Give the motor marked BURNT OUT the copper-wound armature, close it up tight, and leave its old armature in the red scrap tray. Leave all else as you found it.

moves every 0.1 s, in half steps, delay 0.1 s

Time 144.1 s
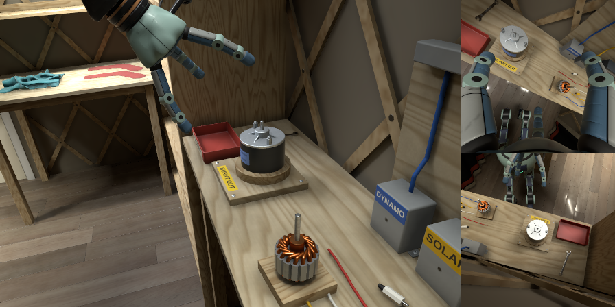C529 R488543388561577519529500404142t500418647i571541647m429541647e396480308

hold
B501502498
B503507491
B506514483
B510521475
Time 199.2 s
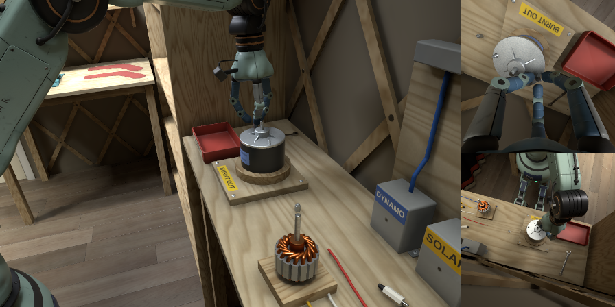C529 R510577431503599490492510599015t500484647i514507647m487508646e440504383

R500500500503616490500
R500500500503616488500
R500500500503616488500
R500500500505616490500
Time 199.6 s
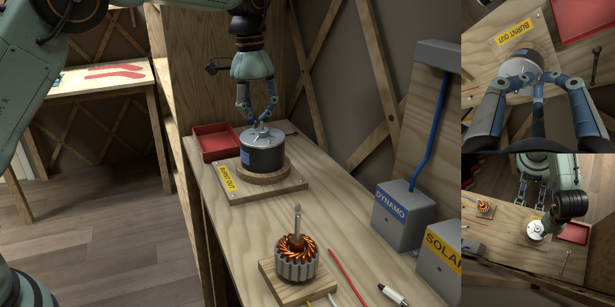C529 R510577431503599490571505570015t500484647i514508646m487508646e440504383

R500500500505616490500
R500500500503614490500
R500500500503614490500
R500500500503616488500
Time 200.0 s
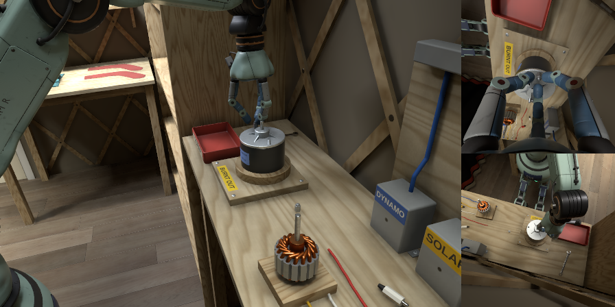C529 R509577431503599490598495481015t500484647i514508646m487508646e440504383

R500500500503616488500
R500500500503614488500
R500500500503616490500
R500502500505616490500
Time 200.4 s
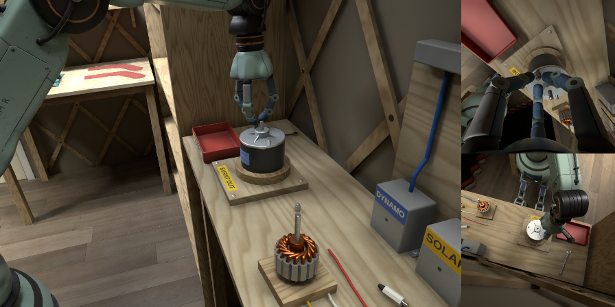C529 R510577431503599490557490419015t500484647i514508646m487508646e440504383

R500506500505616488500
R500508500503606490500
R500510500500568494500
R500512500
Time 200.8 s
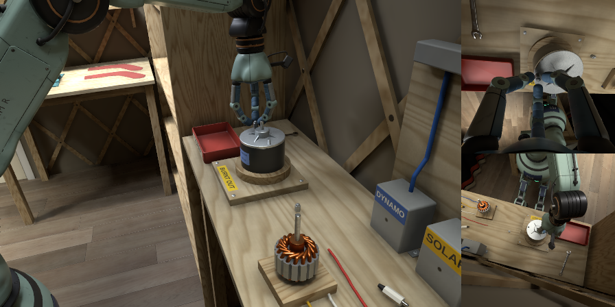C529 R510579431503599490478491403015t500484647i514508646m487508646e440504383

hold
hold
hold
Rt500505500i496498500m504498500
R500502500
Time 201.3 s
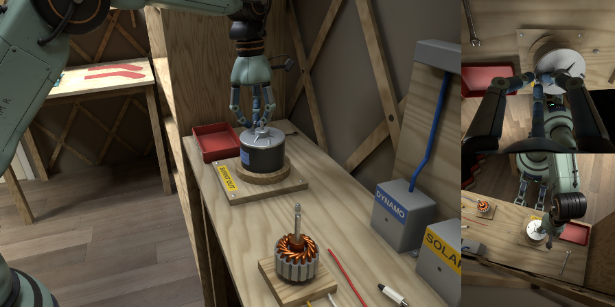C529 R509579431503599490477491403014t500485647i513508646m487507646e440504383

Rt500505500m504498500
Rt500501500m504497500
Ri501500500m504497500
R500500500500492500500t500503499i497498499m502499499
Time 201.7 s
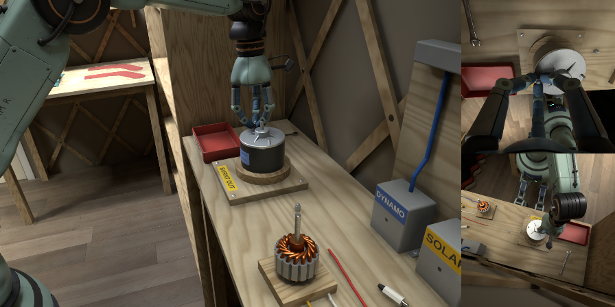C529 R509580431503599490477491403008t500488647i512507647m491505647e440504383

R502500500500452504500t500508497i492495496m507496496
R502500500497410508500t500510495i489494494m509495493
R500500500497390510500i490493494m510494493
R500500500497384512500t500509495i490493493m512494492
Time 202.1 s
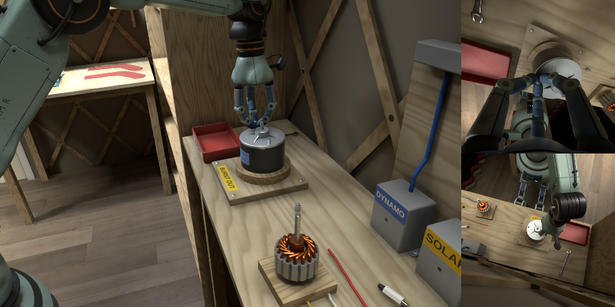C529 R510580431503599490532490406005t500490646i510507646m491505646e440504383

R500498500497384512500t500510495i489491493m513493492
R500498500497386510500i488491493m514493492
R500498500497386510500i489491493
R500498500495384510500m514493491
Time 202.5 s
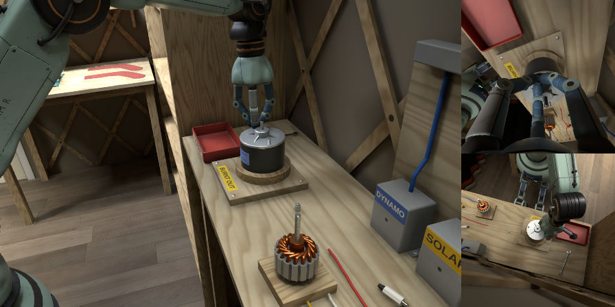C529 R510580431503599490593494464005t500490646i509506646m491505646e440504383

R500498500495384510500
R500498500497384512500
R500498500497384512500
R500498502497384510500
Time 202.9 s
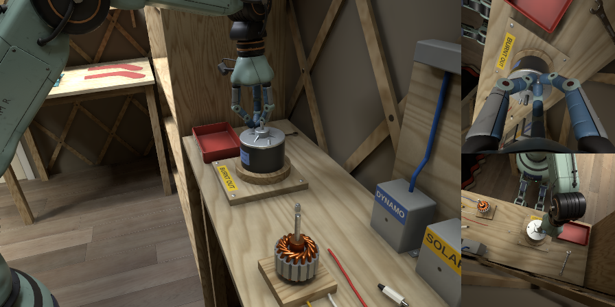C529 R510580431503599490588502548005t500490647i509506646m491505646e440504383

R498498502497384510500
R498498500495384510500
R498498500495384512500
R498498500495386512500
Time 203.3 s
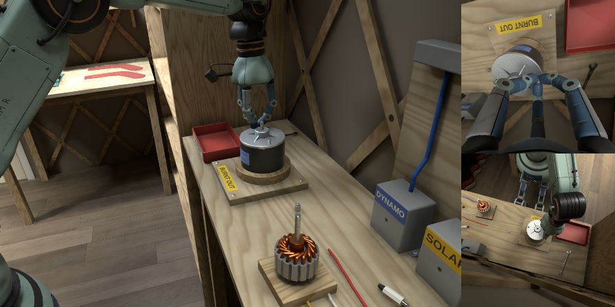C529 R510580431503599490519509598005t500490647i509506646m491504646e440504383

R498498500497384510500
R498498500497384510500
R498498500495384510500
R498498500495384512500
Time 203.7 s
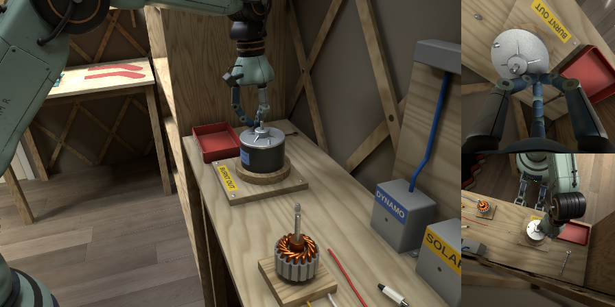C529 R510580431503599490438510578005t500489647i509506646m491504646e440504383

R498498500495382512500t500511494i490492494m515495492
R498498500497384510500
R498498500497384510500
R498498498497394510500
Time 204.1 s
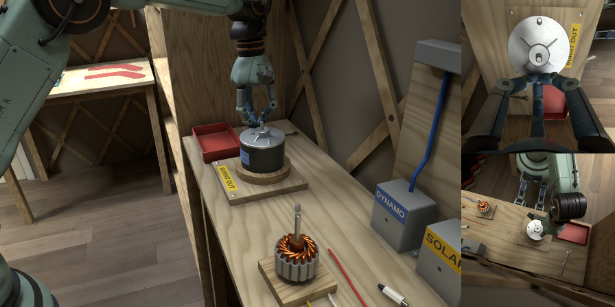C529 R510580431503599490401504512005t500489647i510505646m492504646e440504383

R500498498498432506500
hold
hold
R500498498500500500500
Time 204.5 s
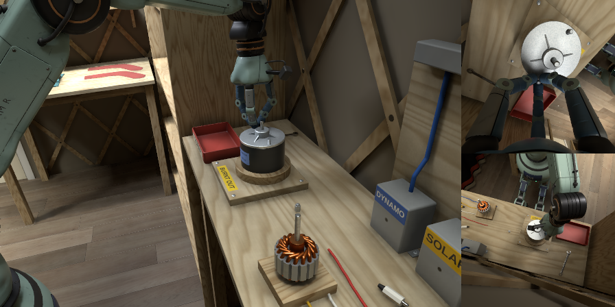C529 R510579431503599490404500471005t500490647i510505646m492505646e440504383

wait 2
R500494498t500508496i491494495m510495494
R500488498500508500500t500503498i497498498m504498498
R500484498500550496500t500499500i501500500m499501500
R500484498503592490500t500497500i503502500m498501500
R500494500503610490500t500495501m496502500
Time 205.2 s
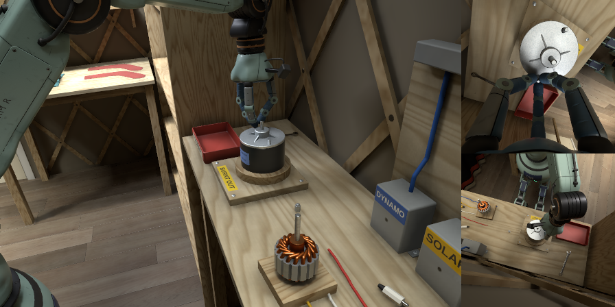C529 R510577431503599490400503497005t500490646i510505646m491506646e440504383

R500500500503614490500t500496500
R500502500503614490500
R500500500503616488500m498501500
R500500500503616488500
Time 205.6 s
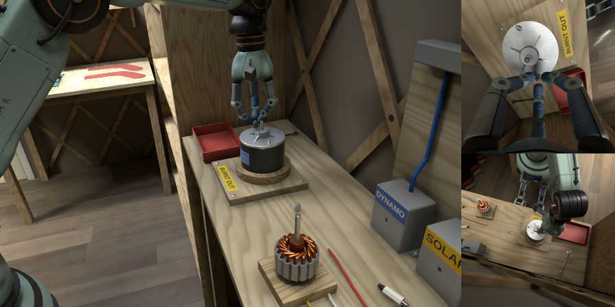C529 R510577431503599490433510573014t500485646i513507647m488508646e440504383

R500500500505616490500
R500500500505616490500
R500500500503616490500
R500500502503616490500
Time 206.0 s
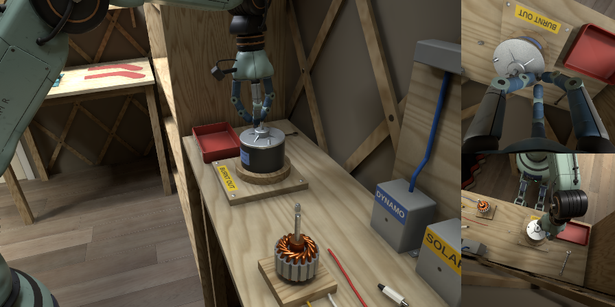C529 R510577431503599490513509599014t500485646i513507647m487508646e440504383

R500500500503616488500
R500500500503616488500
R500500500505614490500
R500500500505616490500
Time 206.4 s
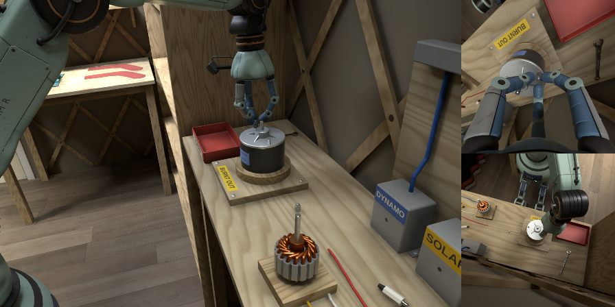C529 R510577431503599490584503554014t500485646i513507647m487508646e440504383

R500500500503616488500
R500500500503616488500
R500500500503616490500
R500500500505616490500
